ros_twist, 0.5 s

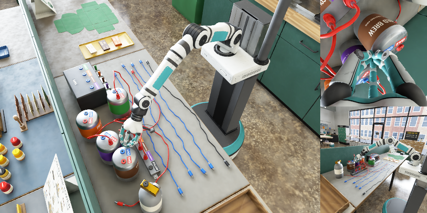R 850 250 165, 54 29 -79, 83 -4 56, 8, tips 0 -14 148, 7 -5 144, 3 7 145, -9 10 148, -11 -4 147. Base. Camera 1008 911 1285, -30 -56 -78, -88 47 0

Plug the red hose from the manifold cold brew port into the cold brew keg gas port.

twist: {linear: {x: 0.020, y: 0.019, z: 0.000}, angular: {x: 0.00, y: 0.00, z: 0.00}}
gripper: {position: 0.008}
thumb: {thumb_x: 0.000, thumb_y: -0.002, thumb_z: -0.001}
index: {index_x: 0.002, index_y: 0.001, index_z: 0.001}
middle: {middle_x: 0.002, middle_y: 0.000, middle_z: 0.000}
ring: {ring_x: 0.000, ring_y: 0.000, ring_z: 0.000}
little: {little_x: 0.000, little_y: 0.000, little_z: 0.000}
cmd_vel: {linear: {x: 0.000, y: 0.000}, angular: {z: 0.000}}
